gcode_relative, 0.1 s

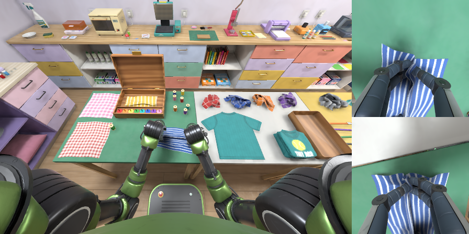R 421 -91 817, 0 0 -100, -99 12 0, 0, tips 0 -6 144, 12 5 146, -12 5 146. L 445 96 817, 0 0 -100, 100 -6 0, 0, tips 0 8 144, 12 -6 147, -12 -5 147. Base. Head 0 55. Camera 103 0 1533, 57 0 -82, 0 -100 0

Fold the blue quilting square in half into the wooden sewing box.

T1 G91 G1 X0.0 Y0.3 Z1.5
T2 G91 G1 X0.3 Y0.1 Z1.0
